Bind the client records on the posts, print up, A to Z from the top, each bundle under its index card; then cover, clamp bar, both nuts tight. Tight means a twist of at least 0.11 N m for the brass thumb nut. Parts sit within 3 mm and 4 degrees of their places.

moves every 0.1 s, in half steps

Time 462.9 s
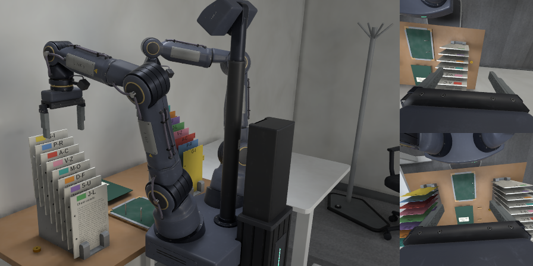C515 R460578596500600500444500417110e534532616 L403581532500600500444500417110e470536493

R503498500 L503498500
R503494500 L503494500
R503482500e500482500 L503480500e500482500
R503464500e502464501 L503464500e500464500
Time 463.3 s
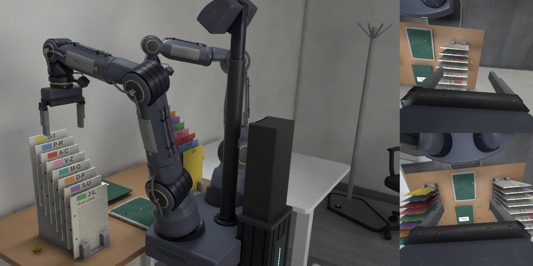C515 R460575595500600500444500417110e534531616 L403578532500600500444500417110e470535493

R503452500e500456500 L503452500e500456500
R504448501e500458500 L504448501e499458502
R503450500e500458500 L503450500e499458502
R503456500e500458500 L503456500e500458500
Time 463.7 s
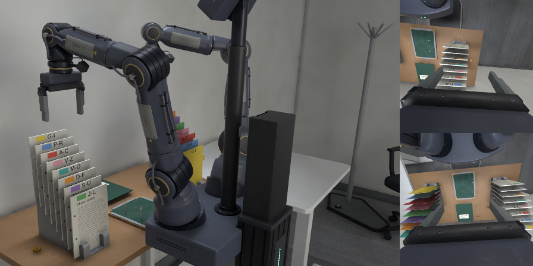C515 R460565595500600500444500417110e534521616 L403567532500600500444500417110e470525494

R503462500e500458500 L503460500e500458500
R504474501e502460501 L503472502e501460498
hold
R502498501
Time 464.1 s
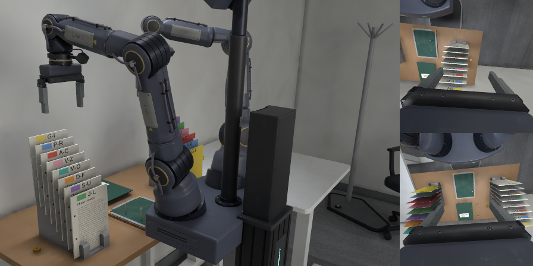C515 R460561596500600500444500417110e534514616 L403563532500600500444500417110e470518493

hold
L503496500
hold
B499500501
L503498500 B497498507
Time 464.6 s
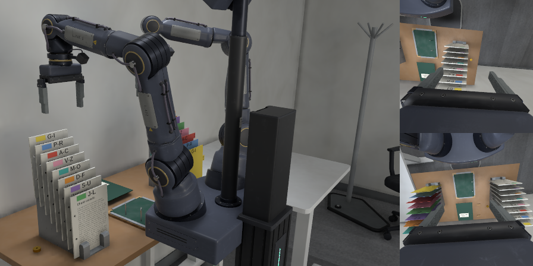C515 R459560596500600500444500417110e534514616 L403563532500600500444500417110e470518493

B493494516
B488490527
B483488537
B479484547
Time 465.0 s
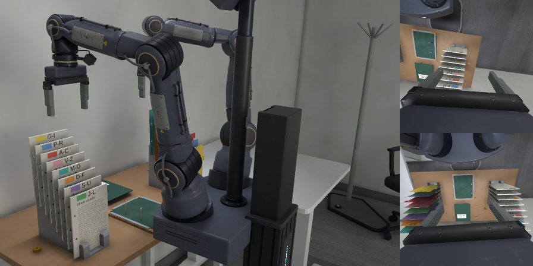C515 R462560591500600500451500413110e536514617 L411563523500600500451500413110e481518490

B476481555
B473478562
B470476569
B469474574
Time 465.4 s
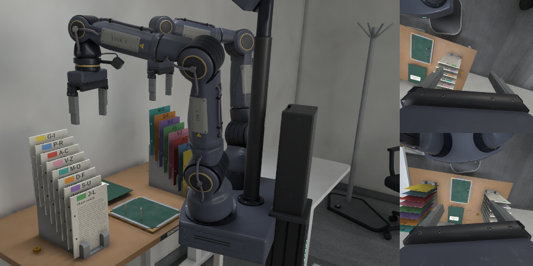C515 R471560581500600500467500405110e538514620 L433563505500600500467500405110e508518485

B468472577
B465471581
B465471581
R506498502 B466472579
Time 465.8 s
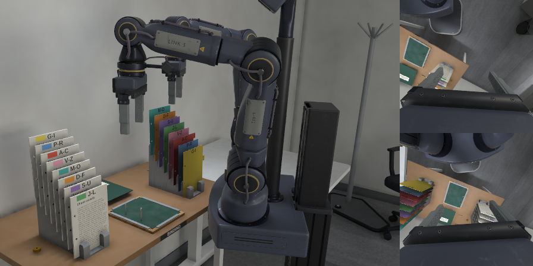C515 R485560571500600500490500400110e541514624 L466563488500600500490500400110e542518486

B466472579
B469474573
B470475570
B473478562
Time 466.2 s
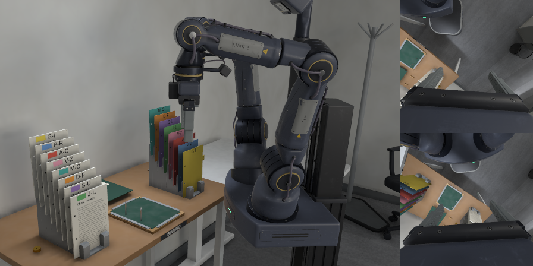C515 R500560564500600500513500401110e542514629 L499563479500600500513500401110e575518494

B476481555
B480484547
B484487537
B487491528
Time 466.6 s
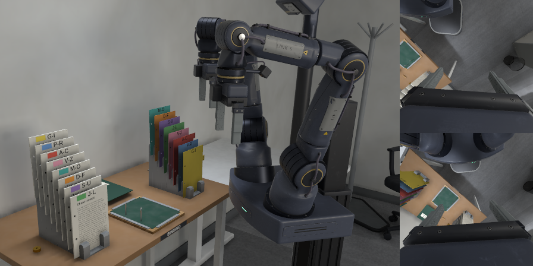C515 R510560562500600500527500404110e542514632 L522563478500600500527500404110e594518503

B492495517
B497498507
hold
hold
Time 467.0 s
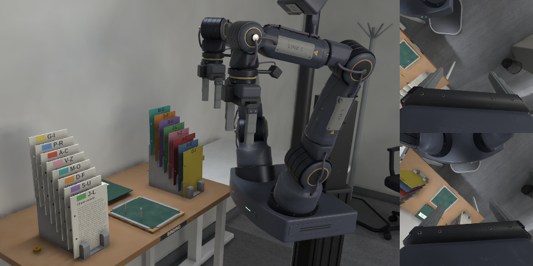C515 R512560561500600500530500405110e542514632 L527563478500600500530500405110e598518506

hold
hold
R493508507498514499460 L488512516509492504460
R479516512498528499460 L470528532520484507460
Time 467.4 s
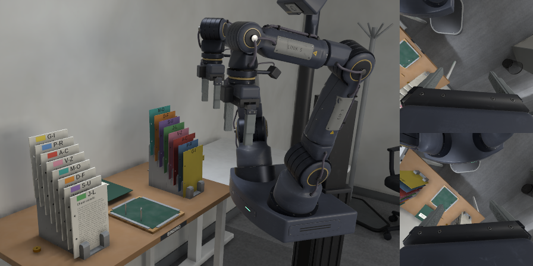C515 R511561561500600500526500404110e542514632 L525564479499600503532503405110e598518506

R468524517497542498460 L455540546529478508460
R463530518497550498500 L446546555535472510460
R462532519497554498500 L443548555538470512460
R462532519495554497460 L441548556538470512460
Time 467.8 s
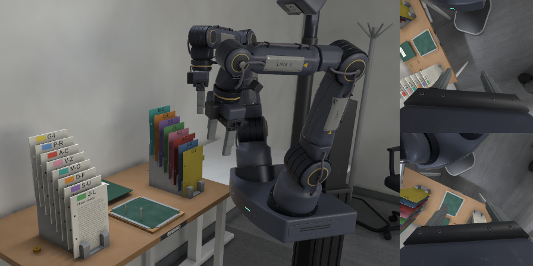C515 R504566564502600498496498400092e541514634 L516573488491597522546524415070e593518504

R462532519494554498460 L441548556538470512460
R460532521496554499460 L441548556538470512460
R463532520497552498462 L442546554538470512460
R460532521497554498500 L441546556540470513472
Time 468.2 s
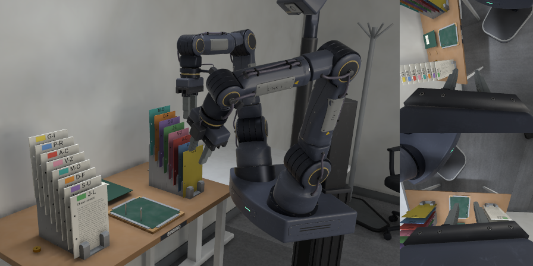C515 R494575569502600493452495412027e541515635 L501585501474584547561553441032e587519501

R460532518497554498500 L440546553538470512500
R460532518495554497500 L440546553538468512500
R459532520494554498500 L438546552540468513500
R459532520496554499500 L440544550537470514500
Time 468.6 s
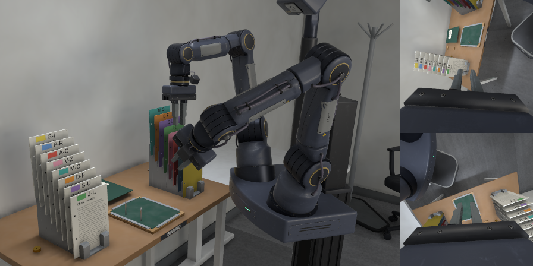C515 R486581572501599490425494434018e539515634 L489594510457568560566569469018e580520498

R459532520497554498500 L452534540529476511500
R460532521497554498500 L470522525520482507500
R460532521497556498500 L486510512
R462532519496554499500 L498504506503498502500
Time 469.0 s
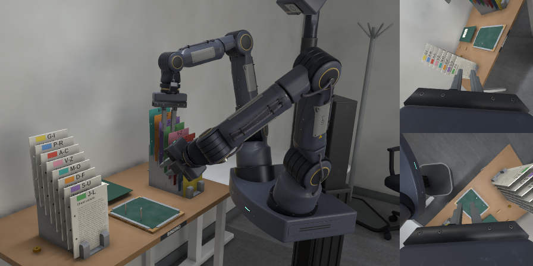C515 R476589576498599487403495476018e537515632 L480601518444553563564576493018e574523494

R460532518496552499500
R459532520495554497500 L502498501
R459532520495554497500
R459532520497554498500e486504471
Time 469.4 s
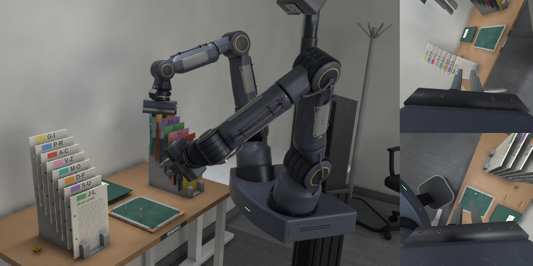C515 R468596579495599485401497511018e534516628 L480601518443552564564577494018e574523494

R460532521497554498500e486506468
R462528519496552499500e484506471
R468524517496542499500
R479516512498528499500
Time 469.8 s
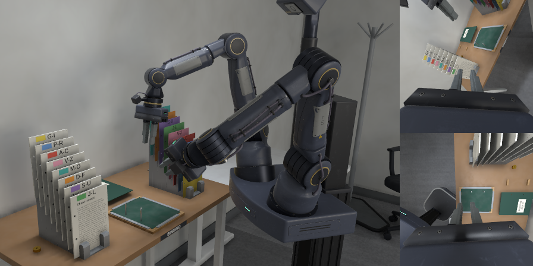C515 R459602583491599485412500548018e531517622 L479601518443552564564577494018e574523494

R491508506500514500500
hold
R502498501
hold
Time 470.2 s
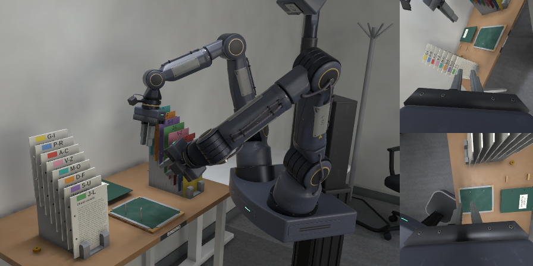C515 R457604584490599486417500556018e530517620 L480601518443552564564577494018e574523494

hold
hold
R503498502 L503498502
R505496503 L504496505
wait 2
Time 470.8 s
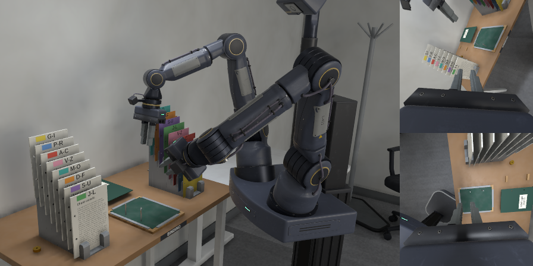C515 R457604585490598486417500556018e530517621 L480600518443552564564577494018e574523494

hold
R479500495492502504500 L495512521505498513500
R454500492486502510500 L490524542510494527500
R435500491481500513500 L487534557514492535500
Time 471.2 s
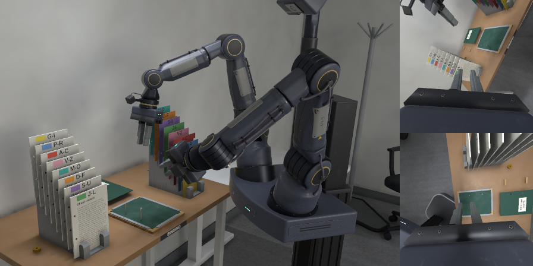C515 R452604583487597481418500557018e528518621 L478603522438544565556583498018e572524492

R428500488477500515500 L487538562515492540500
R420500485474500516500 L487542570517492544500
R418500484474500516500 L486542571518490547500
R414498486474500519500 L486544571517490549500
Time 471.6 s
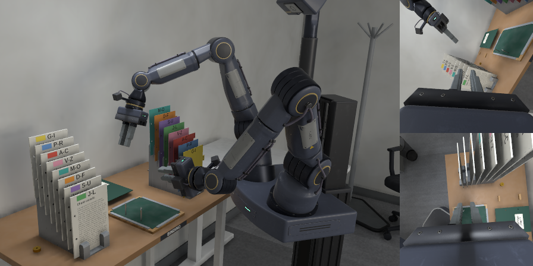C515 R435604580477591464417501556018e519522621 L475612537425514564528595512018e557537480

R413498484473500520500 L486546571518488550500
R413498484472500519500 L489546571518488550500
R410496485472500519500 L489546573518488550500
R425496488476502517500 L491546575518490550500
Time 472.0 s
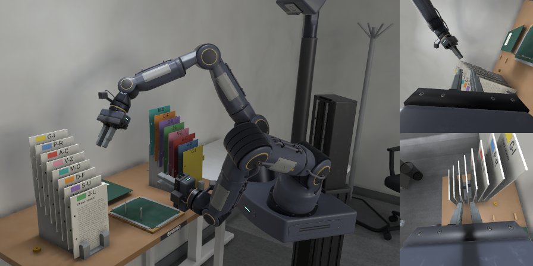C515 R416604576466578448417501556018e507529624 L472622552421477557491596526018e530572474

R445496491481502513500 L494548574518490550500
R472496495488500506500 L496548571518490550500
R490496497495500504500 L498548572518490550500
L499542563517492542500
